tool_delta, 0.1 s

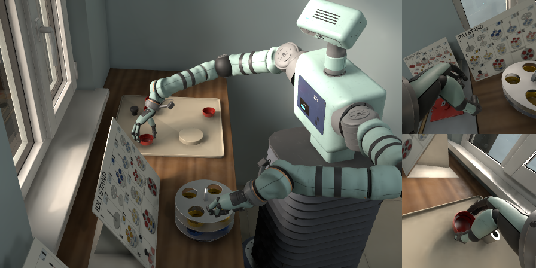R -165 1036 1411, 15 95 -27, -87 0 -49, 51, tips 13 8 105, 18 72 105, 4 71 105. L 101 837 826, -11 94 33, 96 2 27, 26, tips 13 -13 91, 13 -66 92, 6 -37 63. Base. Camera 1070, 3 58 81, 100 -5 0

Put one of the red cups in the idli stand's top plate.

R511500475500500500484t500514498i500492500m500495499 L500500500500500500499t500500500i500500500m500500500 B500500500
